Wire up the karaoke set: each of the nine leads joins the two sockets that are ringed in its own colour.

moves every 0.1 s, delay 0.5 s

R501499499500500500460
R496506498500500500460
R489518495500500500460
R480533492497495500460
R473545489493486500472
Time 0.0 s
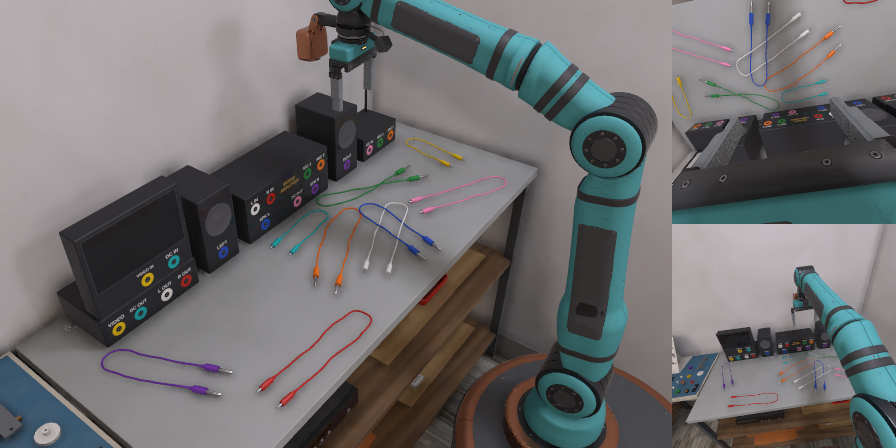C536 R506643560500600500444500417110

R471549488489477503500
R474545488486470507500
R478539489485467511500
R481535490485466514500
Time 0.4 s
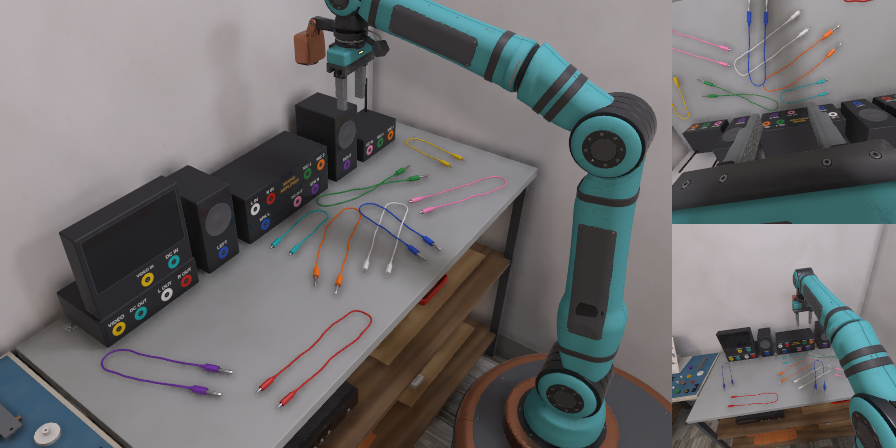C536 R504647559500600500444500417047

R481534491485466517500
R482534491486467519500
R482535491487468522500
R483536491487469523500
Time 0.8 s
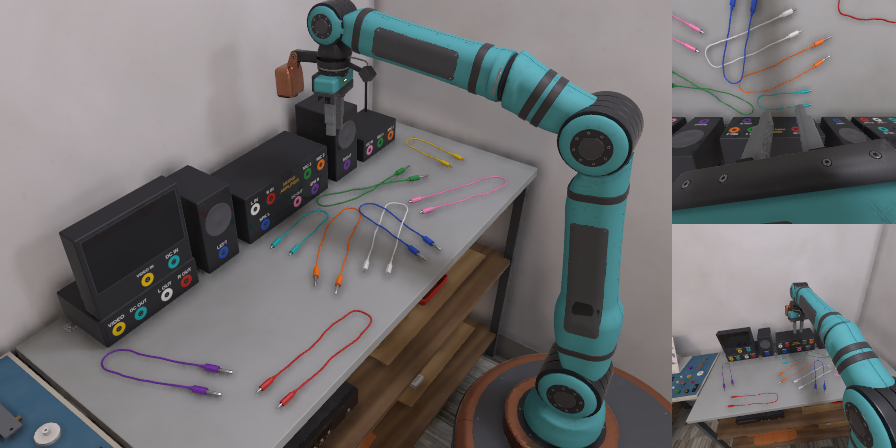C536 R495662556498599488467488406029

R483537492488470525500
R483538492489471527500
R484539492490473529500
R484540492491475531500
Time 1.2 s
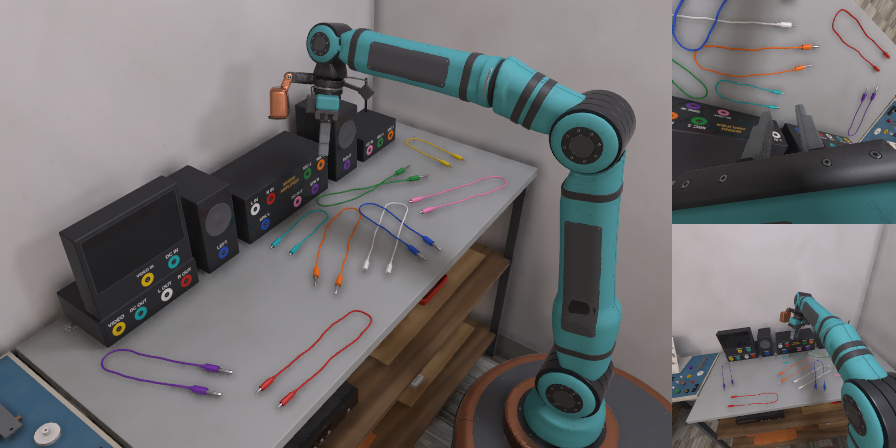C536 R488674553489594469509470405029

R484542493493477533500
R484543492494479535500
R484546493495483533500
R484550493496487528500
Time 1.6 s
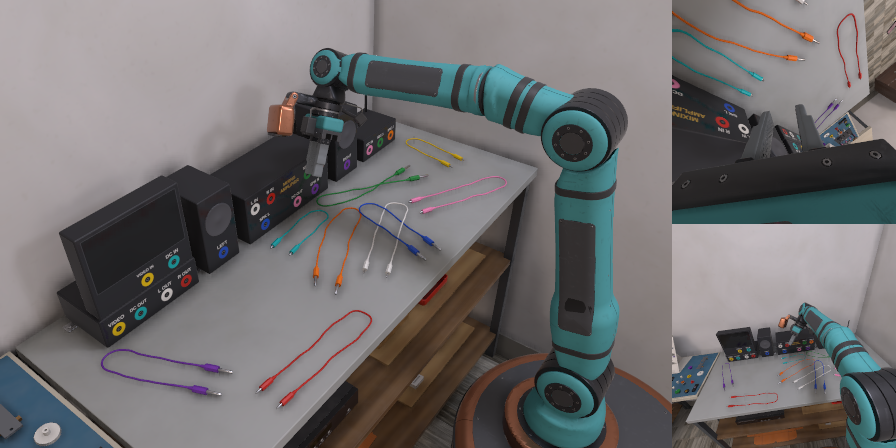C536 R482686550477584451549467419029

R486550494496491520500
R490544495497494511500
R494531497
R498517498
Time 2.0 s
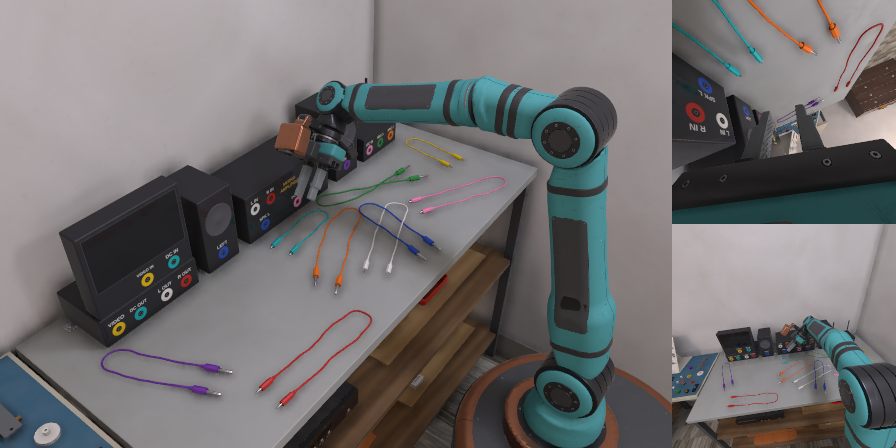C536 R477700548463568437577485438029

hold
hold
hold
hold
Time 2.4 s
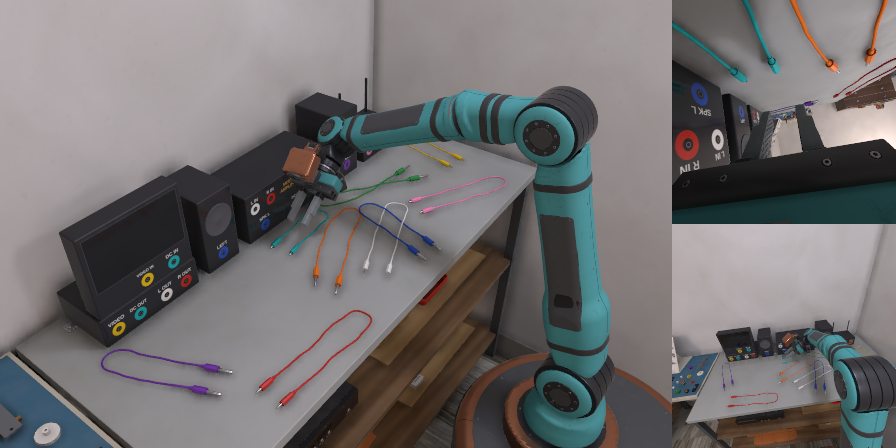C536 R472716546457556430585500447029

hold
hold
R501498499
hold
hold
R501498499
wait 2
R500500499
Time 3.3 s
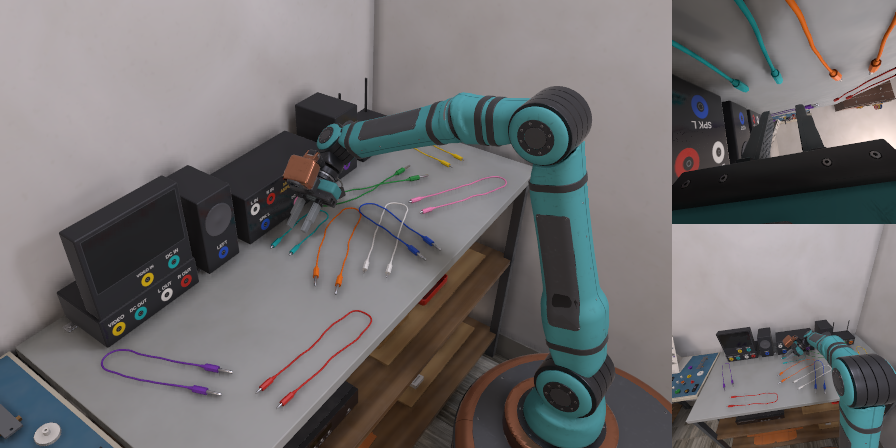C536 R472719546457556429585500448029

R498508496500499500500
R496518493
R495525492500498500500
R496528493500498500500
R498525496
R499520498
R500512499
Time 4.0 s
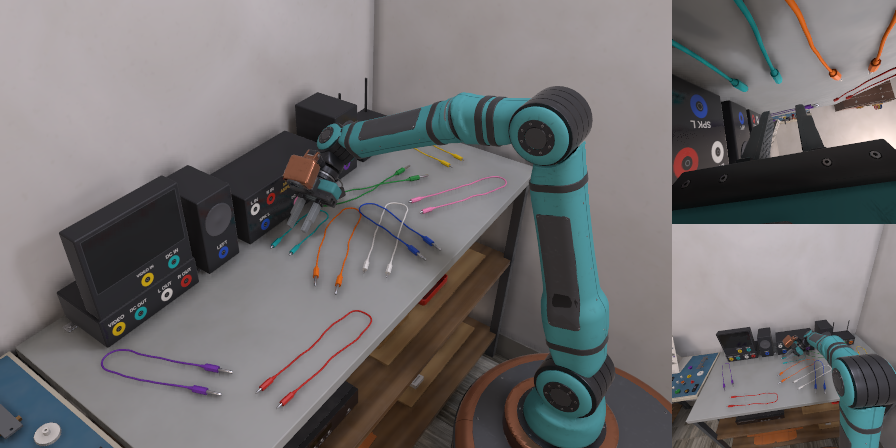C536 R472720546457556429585500448029

hold
hold
hold
hold
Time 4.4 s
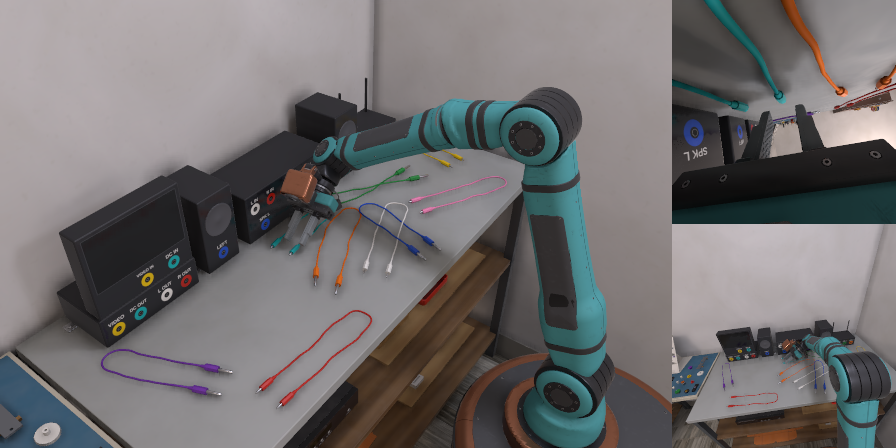C536 R470729543458556428586500450029

R501499500500500500471
hold
hold
hold
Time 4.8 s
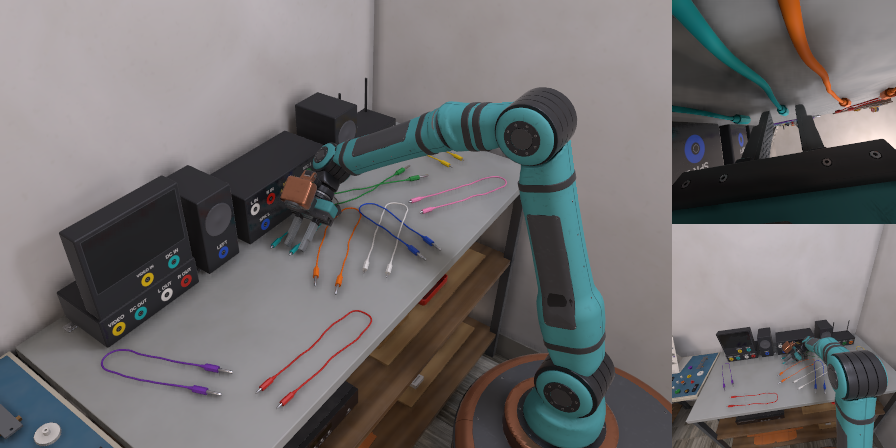C536 R470732543458556428587500450029

hold
hold
R503486503
R505472507501501500500
R507453509505503498500
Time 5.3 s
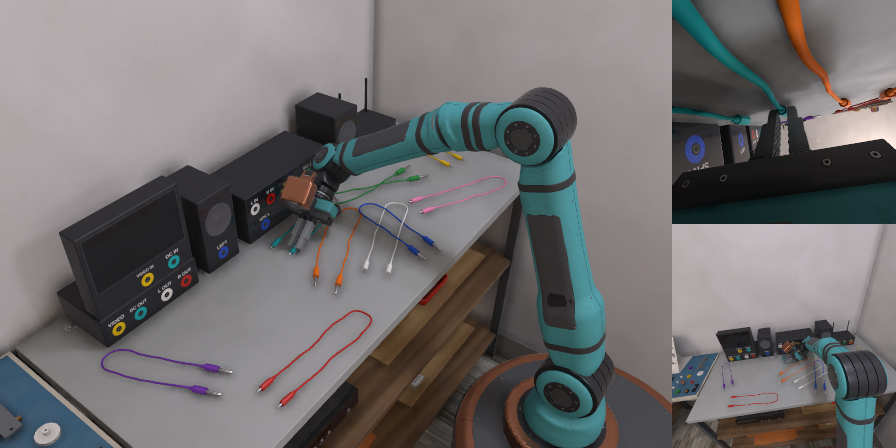C536 R470732543459556428587500450010

R505442505509506494500
R498444491513509487500
R490455476515512480500
R483471465516515475500
R480484460517519473500
R479493459518523474500
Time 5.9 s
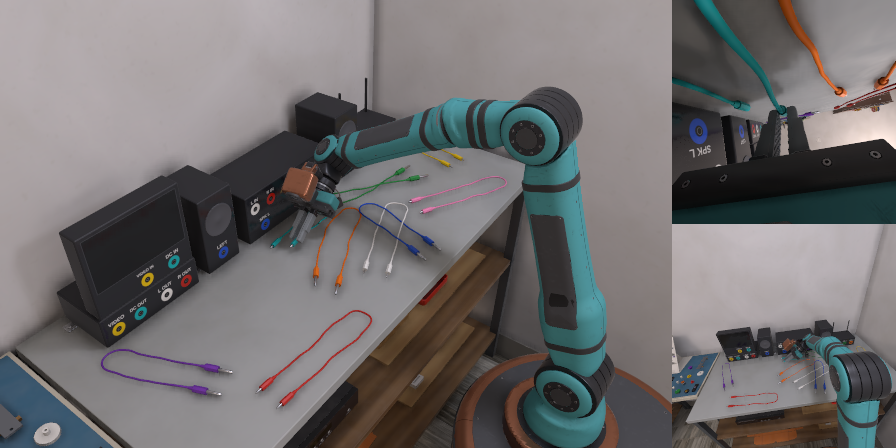C536 R471725545458557429586500449010

R479499457520525477500
R478500457521528482500
R477501457521529486500
R476500458521530492500
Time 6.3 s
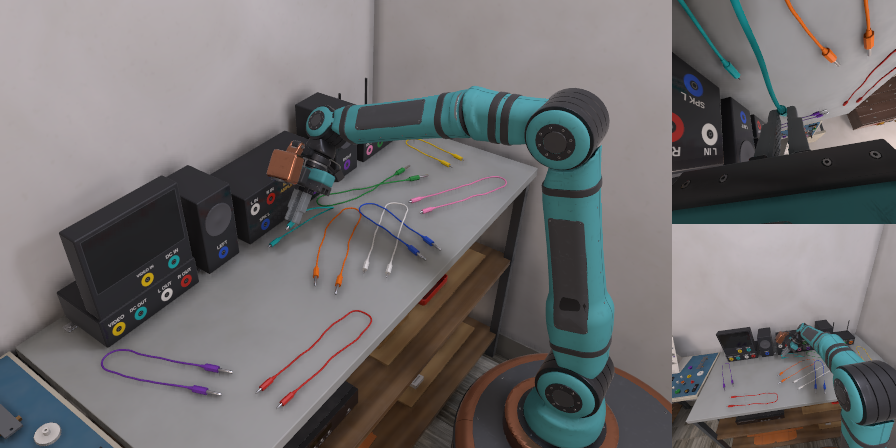C536 R469710540464575444579492439010

R475501458521530496500
R474501459521530502500
R473501460520530506500
R471500461518529511500
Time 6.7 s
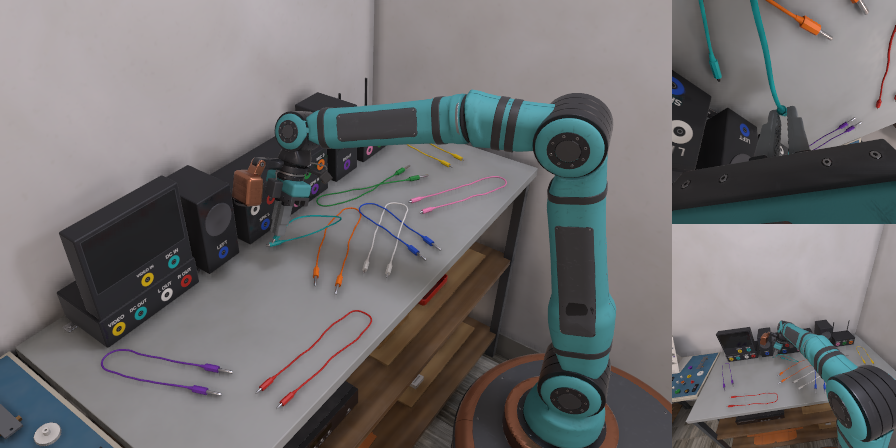C536 R462709527477593470556488418010

R469500462517528515500
R468499463514527520500
R467499464512525523500
R466499465509523526500
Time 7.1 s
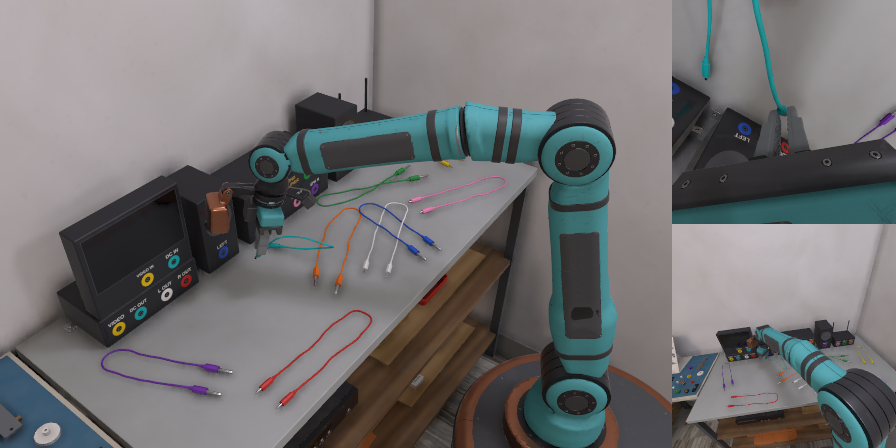C536 R453710513479598501525506403010

R465499466506521528500
R465499466503518530500
R464499466501516531500
R459502464497513532500
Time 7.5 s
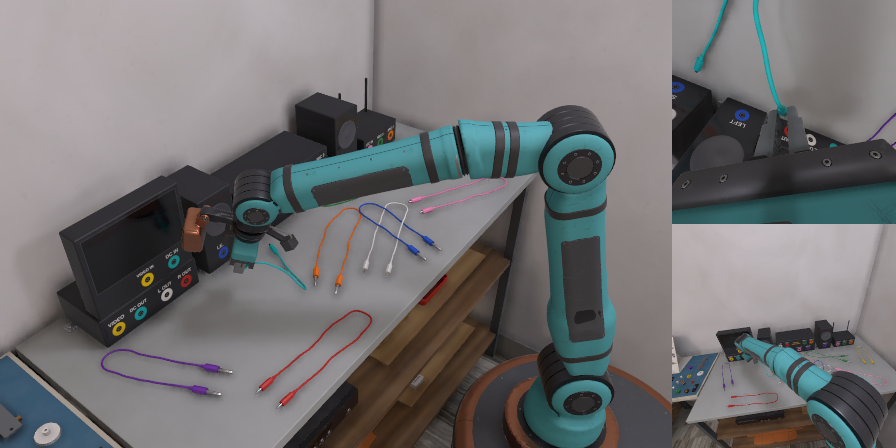C536 R443711500471591528491527404010

R453504464495510531500
R449508470494507525500
R449512478495505518500
R457515492
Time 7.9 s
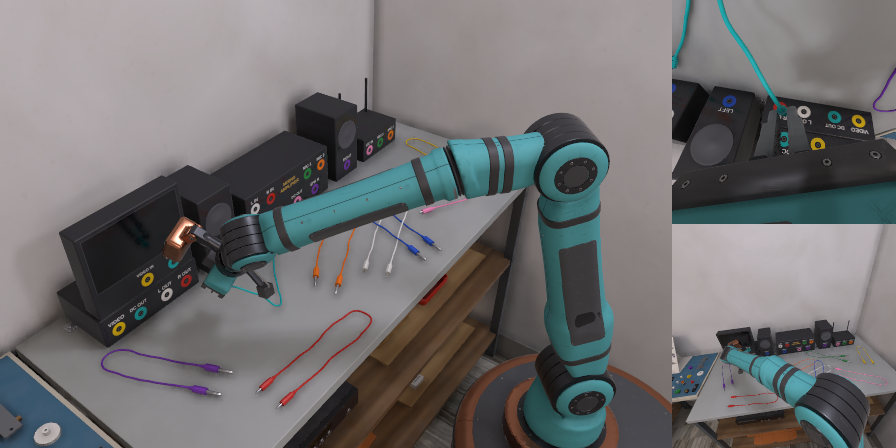C536 R431711489455577545459527413010

R468515502
R482509506
R492504505
R498499502500500501500
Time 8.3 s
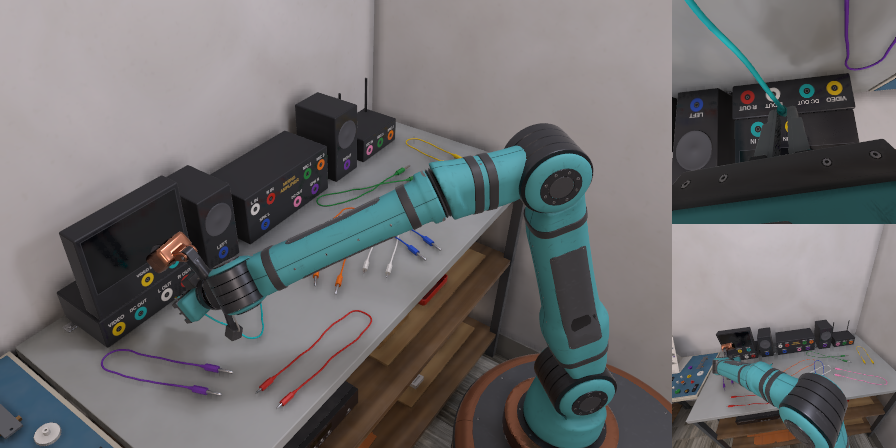C536 R416712478438560550442508419010

R501499501
hold
hold
R500505502
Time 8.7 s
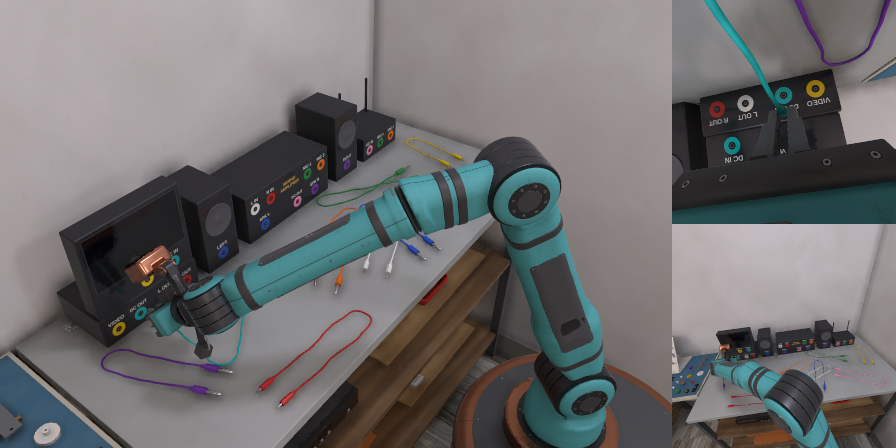C536 R404718477434556550439501420010

R498512504
R496518506
R495519507
R494515507
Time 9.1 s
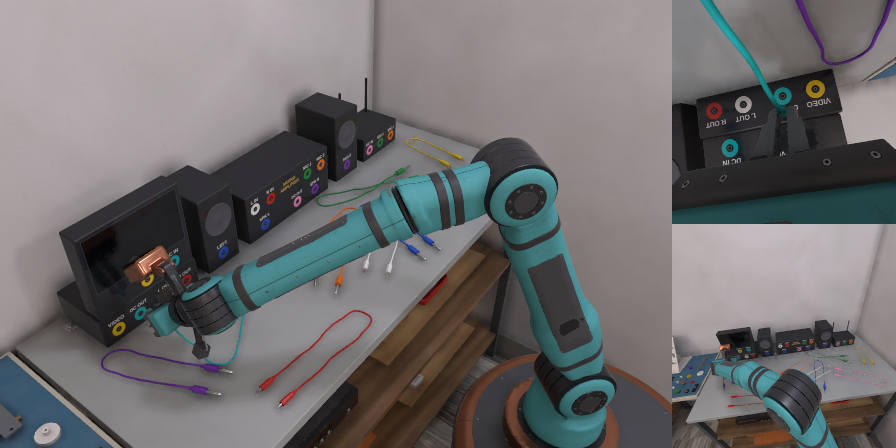C536 R403718477434556550440500420010

R493509507
R493503507
R493500506
R494499506
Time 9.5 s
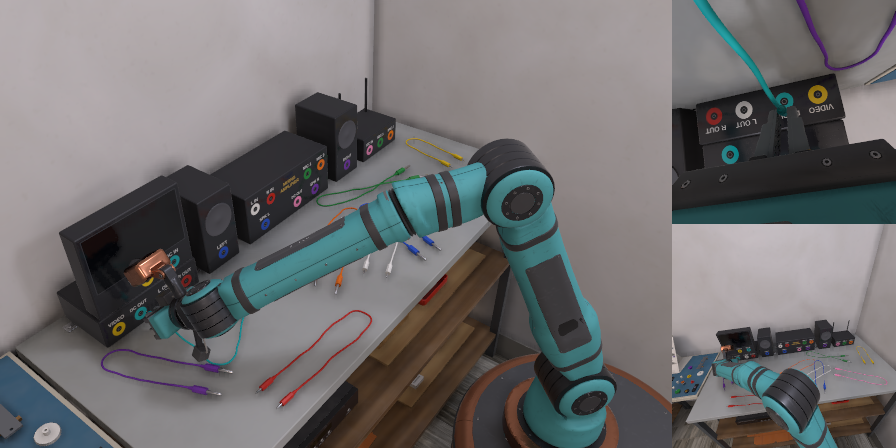C536 R402721478434556550439500420010

R494499505
R495499505
R496499505
R496499505
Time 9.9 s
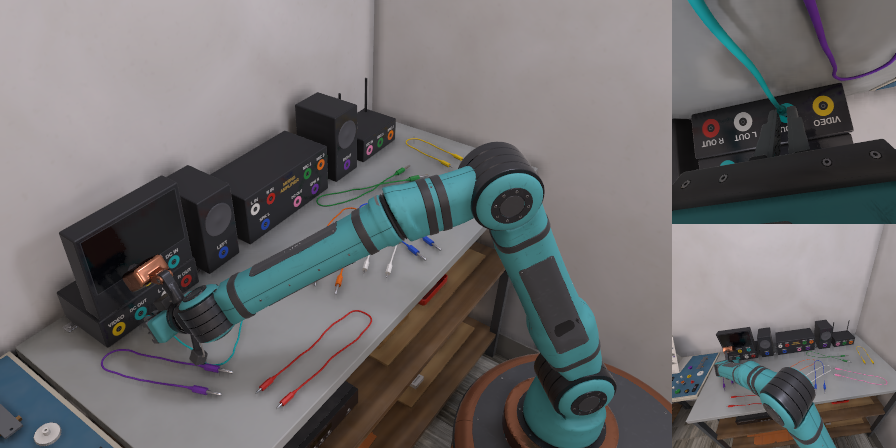C536 R400726480434556550440500420010

R495499505
R494499506
R494499506
R493500506
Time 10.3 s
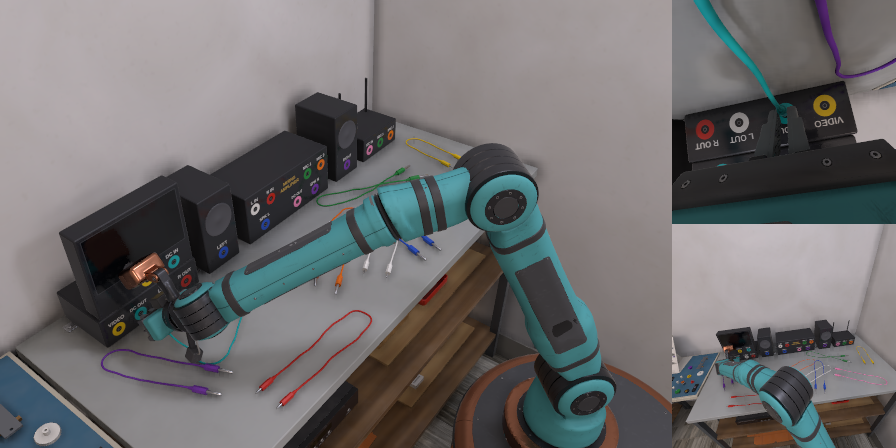C536 R397726482434556550439500420010

R493500507
hold
R495500505500500501500
hold
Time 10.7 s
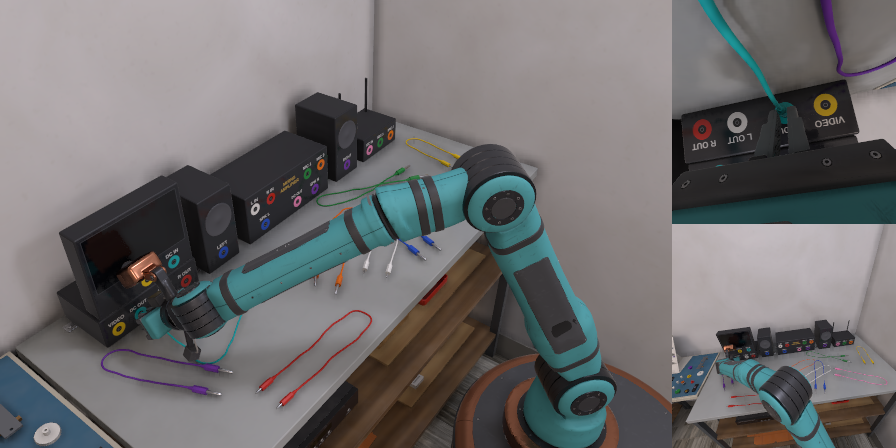C536 R397726483434556550439500420010

R495500505
hold
hold
R498499503
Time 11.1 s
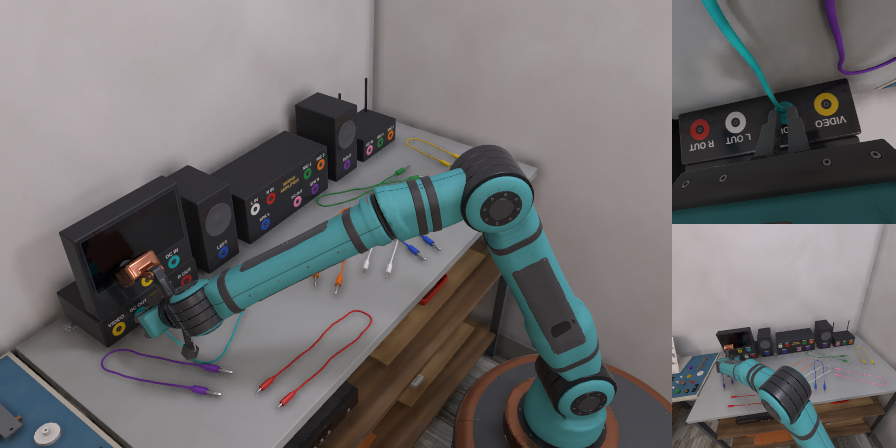C536 R396726483435557550439500420010

R500499502
R501499501
R502498500
hold
hold
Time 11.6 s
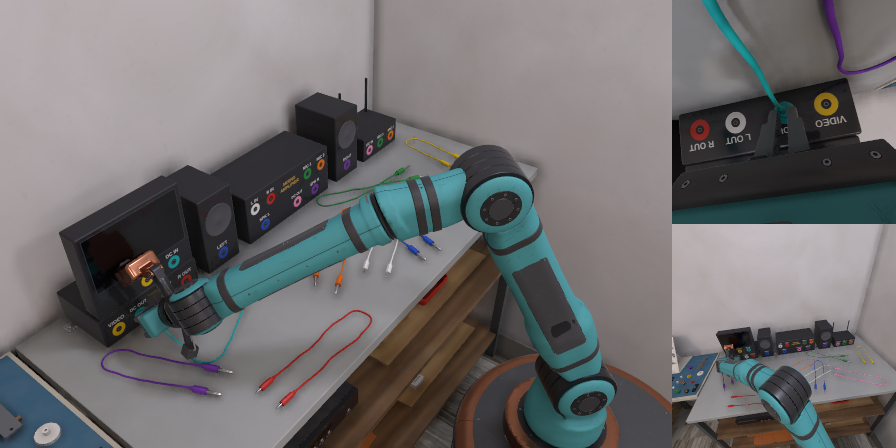C536 R396726483435557550439500421010

R502498501500501500519
hold
hold
hold
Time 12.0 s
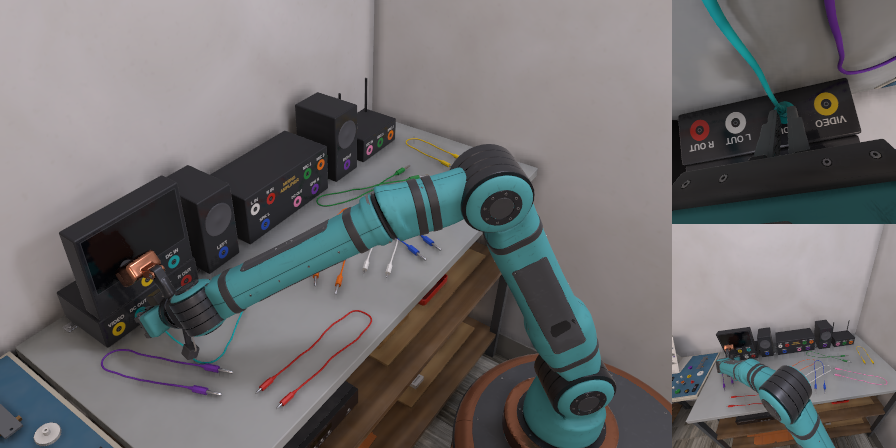C536 R396726483434556550440500420010

R502496499
R507487496
R513475494
R525461498497505502500
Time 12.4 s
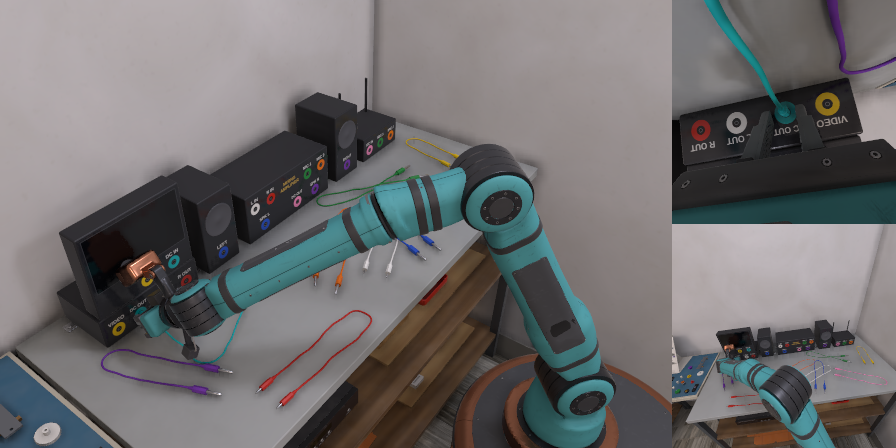C536 R396726484434556550439500421029

R534454504493512503500
R538457513489521503500
R538465520485528502500
R536473525483532501500
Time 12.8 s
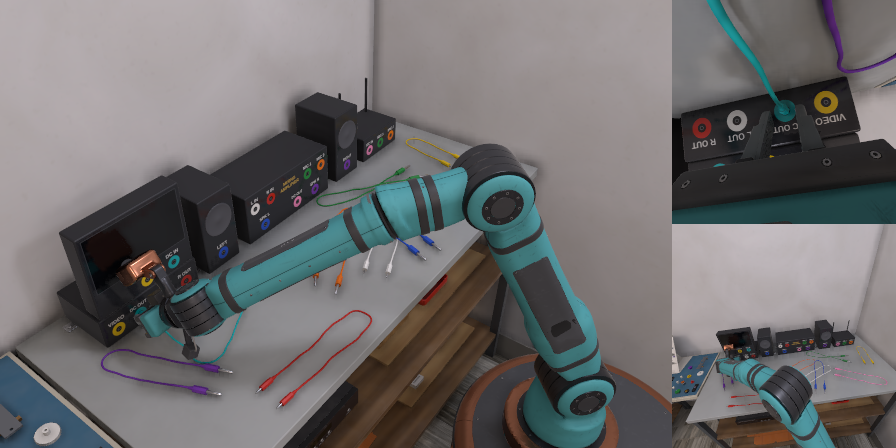C536 R397724483435556550439500421029

R535479528482534500500
R534481530483535498500
R534483530483535497500
R533484530482535496500
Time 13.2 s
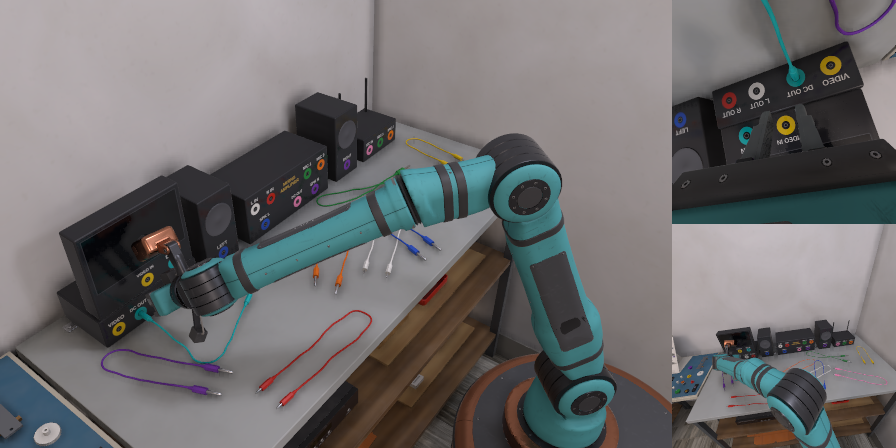C536 R407711484440559555428492431029

R533485531482535496500
R533485531482535495500
R533485531482534494500
R534485531482534493500
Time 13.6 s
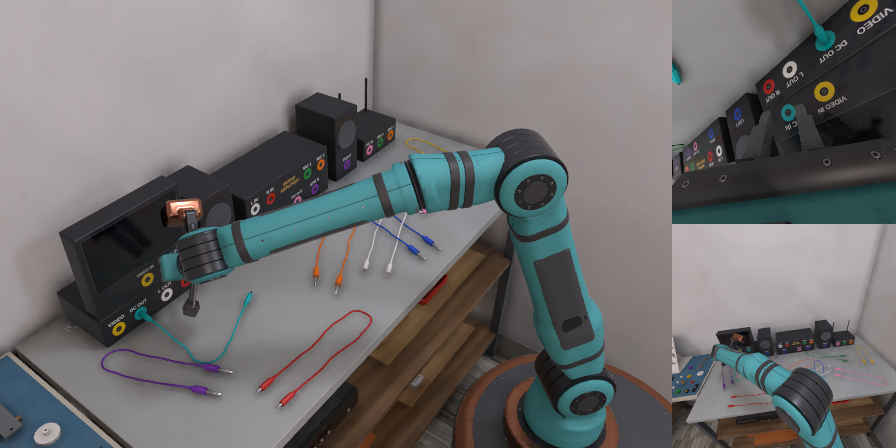C536 R418704493462570560408481465029

R534485531482533492500
R535484533484530492500
R535483533486526493500
R533483531491518495500
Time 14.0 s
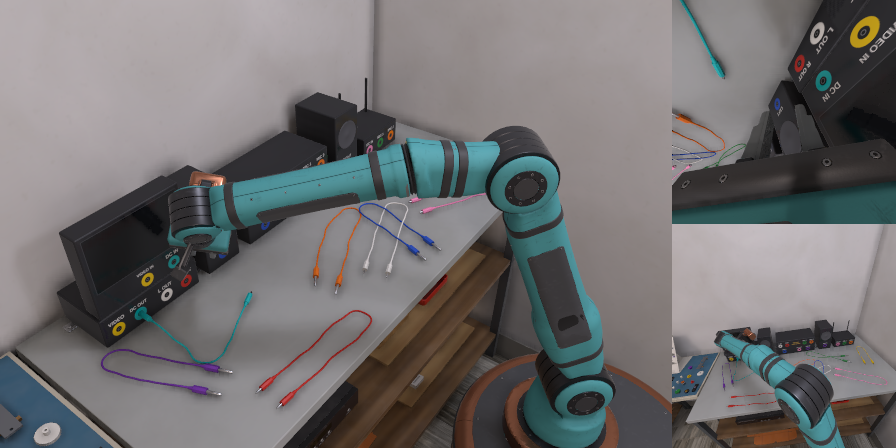C536 R428700503488583554402482506029

R528486526495511497500
R519490517
R510495510499502499500
hold
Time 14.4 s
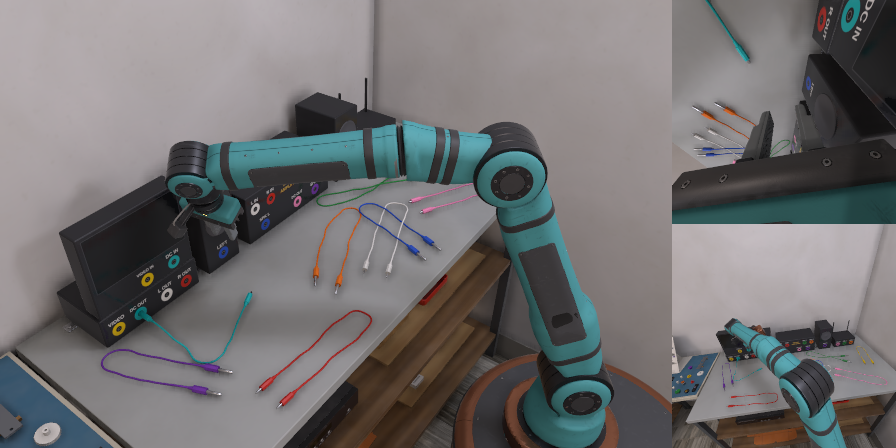C536 R439695513511592537410494542029

hold
hold
hold
hold
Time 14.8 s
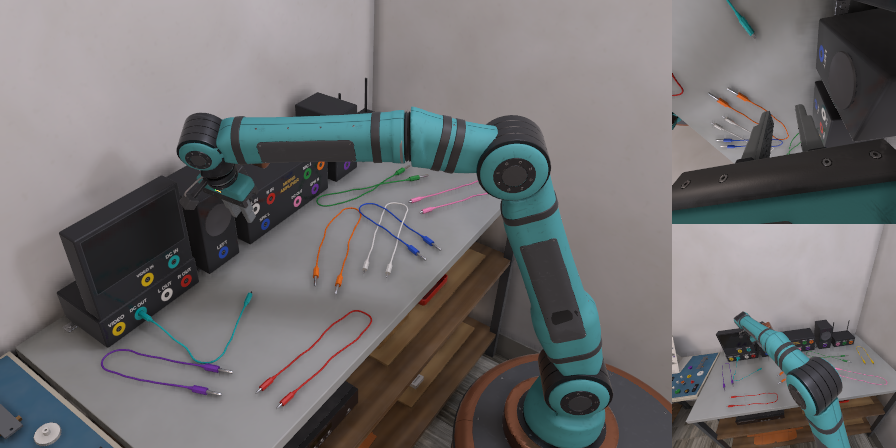C536 R447691521519594529416500554029

hold
R502498501
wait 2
R502507492
R501517483501500500500
R501526473506496498500
R500530469513492495500
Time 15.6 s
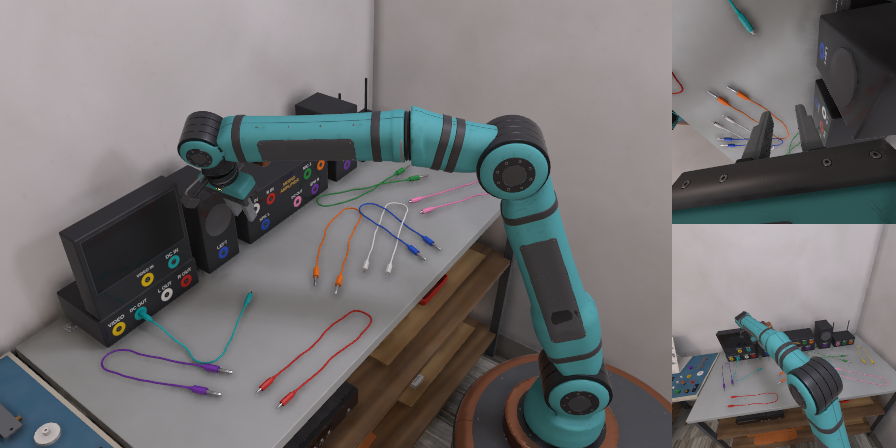C536 R448691522519594529416500554029

R500530469520488492500
R500529471525484490500
R500527473528482489500
R500526475529482489500
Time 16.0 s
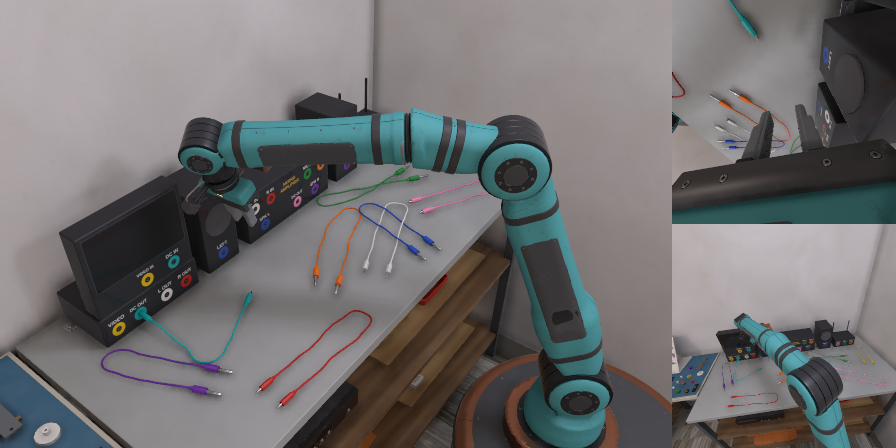C536 R448694519519594530416500554029

R500525477527483490500
R499525480524486492500
R500526485516490494500
R500526489509494497500
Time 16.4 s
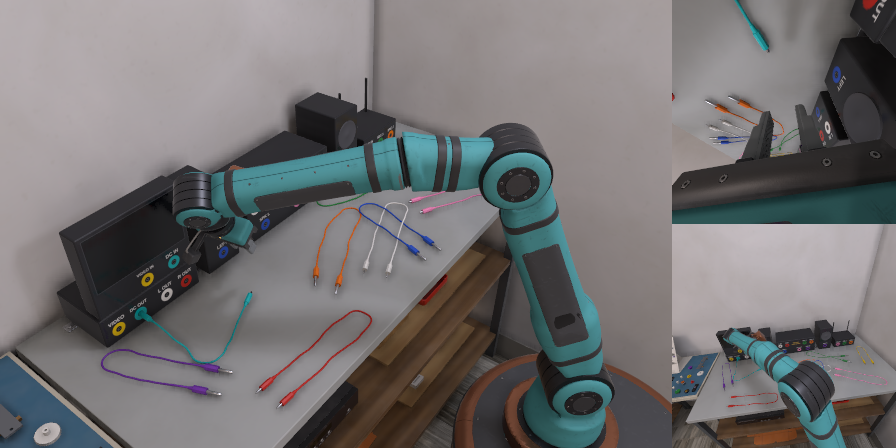C536 R447704509522583552409498542029

R501518494
hold
hold
R501500500500500500500
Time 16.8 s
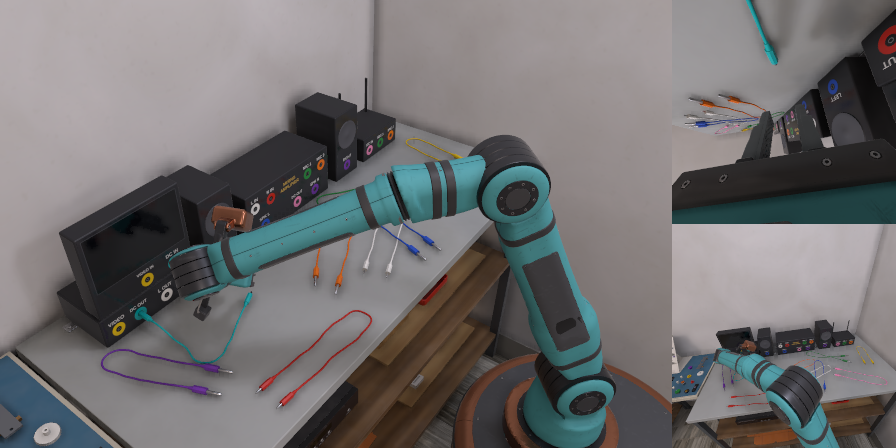C536 R447713501518561577403499524029

R501499500
hold
R502503502
R502513505500501500500
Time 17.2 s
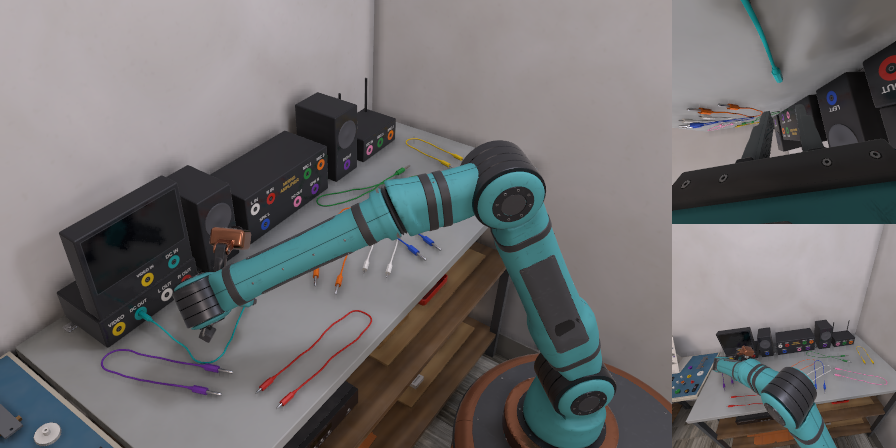C536 R447719499516556581402499520029

R502522507
R501527506500501499500
R501526505
R502522503
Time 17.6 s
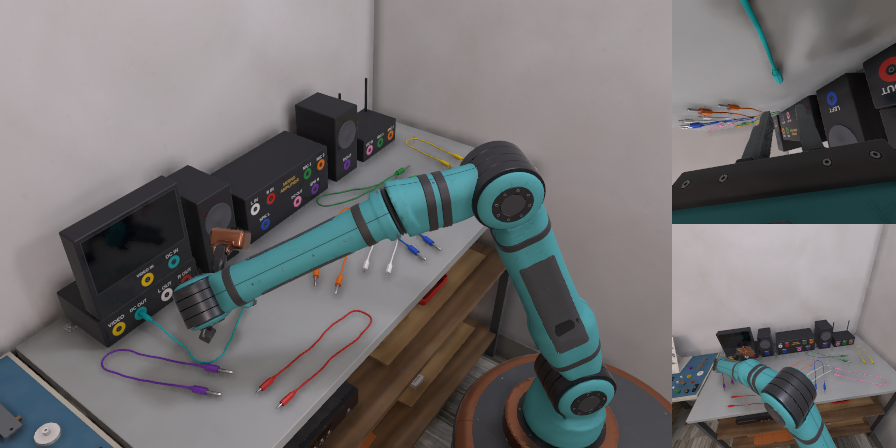C536 R447719499516556581402500520029

R502515501
R501508500
hold
R501500500
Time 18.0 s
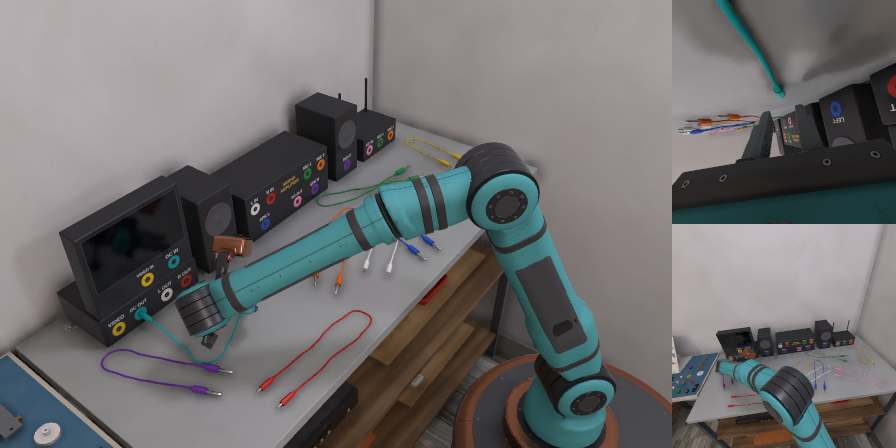C536 R447727501517556581402500521029

hold
hold
R501498500500500500471
hold
